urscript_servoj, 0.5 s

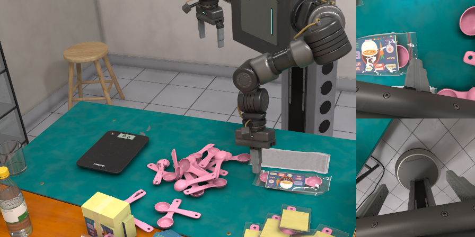R joints 128 8 -86 131 -70 34 -140, 314 -45 242, 0 0 -100, 0 -100 0, 110. L joints 112 50 -133 113 -70 -12 -7, 493 447 27, 17 27 -95, 41 -89 -18, 0. Torso joints 595. Camera 1261 1470 962, -39 -77 -50, -86 50 -9
servoj([2.2337, 0.1467, -1.5000, 2.2877, -1.2140, 0.5868, -2.4384]) # right
rq_move(0) # right
servoj([1.9620, 0.8656, -2.3195, 1.9670, -1.2136, -0.2171, -0.1305]) # left
rq_move(255) # left
set_torso([0.595])

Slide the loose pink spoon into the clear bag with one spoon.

servoj([1.9482, 0.8746, -2.3225, 1.9390, -1.1985, -0.2211, -0.1584]) # left
